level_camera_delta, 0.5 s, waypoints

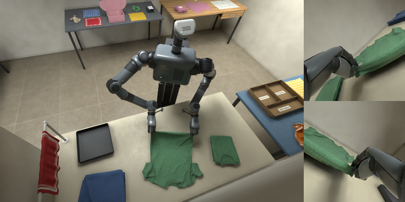R 51 1143 520, -1 90 -44, -2 -44 -90, 0, tips 15 45 121, 24 57 125, 6 58 125, -13 51 121. L 367 1139 508, -2 90 -44, 1 44 90, 0, tips 17 -45 121, 25 -58 125, 6 -57 124, -13 -52 121. Base. Camera 1252, 3 81 59, 100 -4 0

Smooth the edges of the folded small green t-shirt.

R501539560530500499500t506531482i498478489m500487494r500501500 L501539560529501499500t506469482i498524489m500511495r500500500 B500500500
